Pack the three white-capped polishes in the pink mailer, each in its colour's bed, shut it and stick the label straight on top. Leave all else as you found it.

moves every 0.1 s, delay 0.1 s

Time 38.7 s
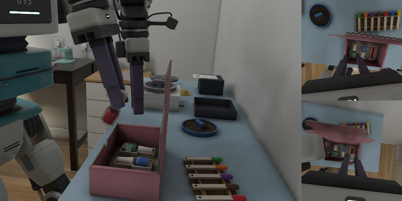C518 R488544370530595496487500401020e408482327 L493554403507600499521497402035e487486479

R514517496 L495470518498467500500
R507508497 L503473519498467499500
L512476517497467499500
R499500500 L523482514497467500500
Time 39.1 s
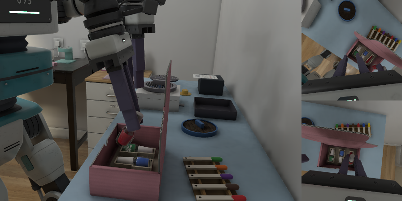C518 R495552368530595496488500401020e412485328 L491541411509600499566493425035e487478487

L532488510497467500500
R500500500 L537495506497469499500
L538499503498472499500
L531500501498479499500
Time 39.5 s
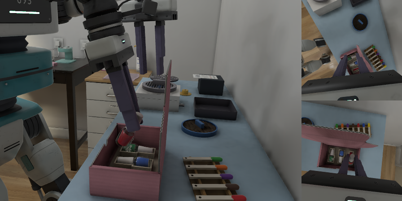C518 R494552368531595496488500401020e412486328 L504535416510599498594490466035e488476491

L522501499499487499500
L511501499
hold
L500500500
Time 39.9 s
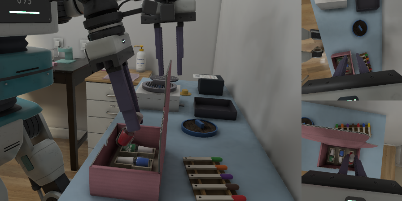C518 R494552368531595496488500401020e412486328 L514535416511599499599489488035e487476488

L500500500499500500500
hold
L500500500500500500500
R500501500
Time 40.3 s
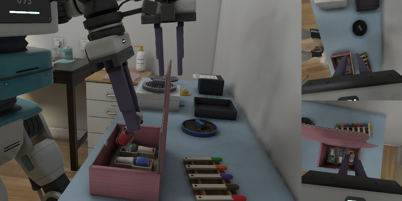C518 R494552368531595496488500401020e412486328 L514535416511599498599489488035e487477489

R500508500
R500518500
R500528501
R500534501
